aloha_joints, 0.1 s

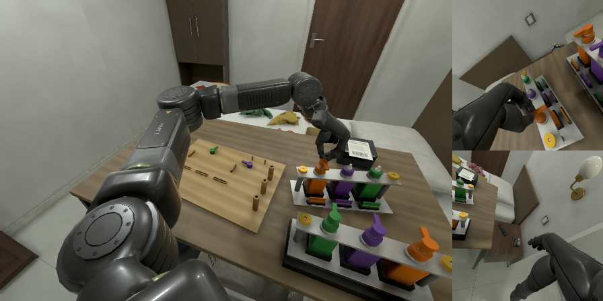R joints 15 119 15 121 108 -67 38, 364 -335 1191, 0 0 -100, 100 0 0, 96, tips 15 -12 123, 21 106 124, 4 106 125, -13 107 122, -28 104 102. L joints 97 57 -88 91 98 -59 -9, 546 251 1029, 0 0 -100, -74 67 0, 1, tips 15 -39 124, 24 -54 125, 6 -56 125, -10 -40 66, -21 -39 59. Torso joints 294. Base. Head 54 37. Camera 62 70 1397, 44 65 -62, 81 -59 -3
[1.689, 0.989, -1.528, 1.584, 1.710, -1.035, -0.153, 0.01, 0.015, -0.039, 0.124, 0.024, -0.054, 0.125, 0.006, -0.056, 0.125, -0.010, -0.040, 0.066, -0.021, -0.039, 0.059, 0.255, 2.079, 0.263, 2.119, 1.879, -1.162, 0.661, 1.00, 0.015, -0.012, 0.123, 0.021, 0.106, 0.124, 0.004, 0.106, 0.125, -0.013, 0.107, 0.122, -0.028, 0.104, 0.102, 0.294, 0.000, 0.000, 0.000, 0.942, 0.647]

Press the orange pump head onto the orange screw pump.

[1.670, 0.990, -1.531, 1.587, 1.701, -1.016, -0.155, 0.00, 0.015, -0.038, 0.125, 0.024, -0.056, 0.126, 0.006, -0.056, 0.126, -0.010, -0.040, 0.067, -0.021, -0.039, 0.060, 0.254, 2.080, 0.263, 2.118, 1.879, -1.162, 0.661, 1.00, 0.015, -0.012, 0.123, 0.021, 0.106, 0.124, 0.004, 0.106, 0.125, -0.013, 0.107, 0.122, -0.028, 0.104, 0.102, 0.294, 0.000, 0.000, 0.000, 0.942, 0.647]
